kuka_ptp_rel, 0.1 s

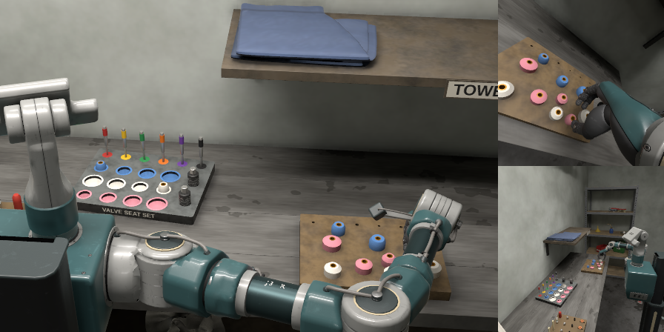R joints 79 114 -83 92 106 -49 -19, 344 -623 88, 3 0 -100, 99 -13 3, 32, tips 15 23 124, 24 70 125, 6 70 125, -10 40 66, -22 39 59. Torso joints 594. Base. Camera -797 -336 1058, 83 3 -56, 5 -100 2

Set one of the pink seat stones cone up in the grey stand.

PTP_REL {A1 0.02, A2 0.07, A3 -0.08, A4 -0.09, A5 0.14, A6 0.02, A7 -0.22}
